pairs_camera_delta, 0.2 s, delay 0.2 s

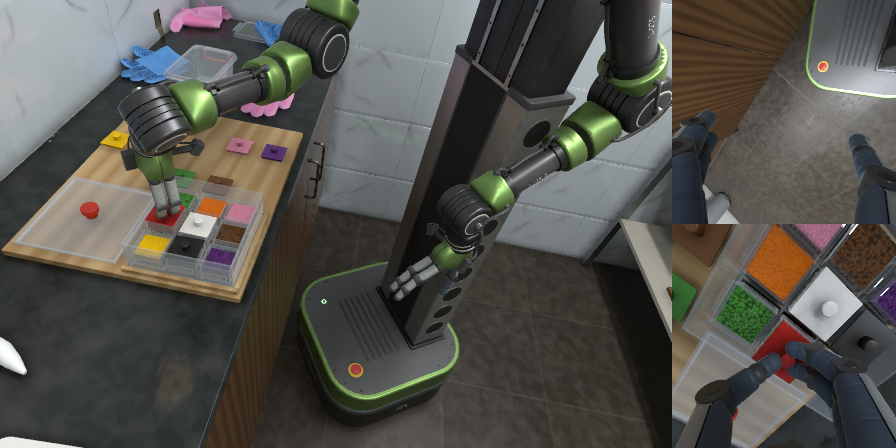R -318 -34 807, -12 70 71, 56 63 -53, 4, tips 0 -11 144, 12 10 146, -12 10 146. L 187 143 950, -45 72 52, 80 8 59, 126, tips 0 75 145, 12 -74 147, -12 -74 147. Base. Camera 1537, 12 -70 -71

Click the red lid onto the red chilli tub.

R: position x=-1 y=+1 z=-1 rotation rx=+0.1 ry=+0.0 rz=+0.0 grip=-4 thumb thumb_x=+0 thumb_y=+11 thumb_z=-5 index index_x=+0 index_y=-10 index_z=-4 middle middle_x=+0 middle_y=-10 middle_z=-4 | L: position x=-1 y=+1 z=+0 | base forward=+0 left=+0 turn_left=+0.0
